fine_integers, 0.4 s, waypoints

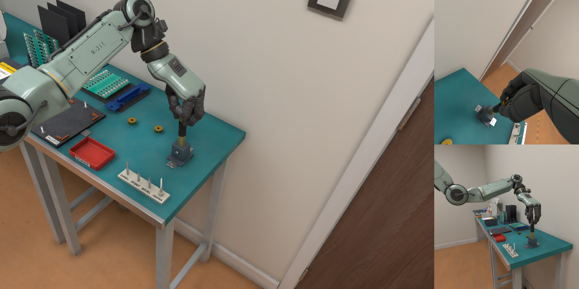R 617 -297 151, -1 0 -100, -17 -98 0, 9, tips 20 42 148, 31 70 150, 8 71 150, -13 48 75. Camera -31 -483 702, 72 10 -69, 25 -96 13
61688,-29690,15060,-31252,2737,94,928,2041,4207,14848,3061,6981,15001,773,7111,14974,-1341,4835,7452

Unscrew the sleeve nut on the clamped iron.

61533,-29710,15148,-30661,-6647,45,0,2142,6168,14133,2856,5915,14645,781,6184,14543,-1341,4935,7059
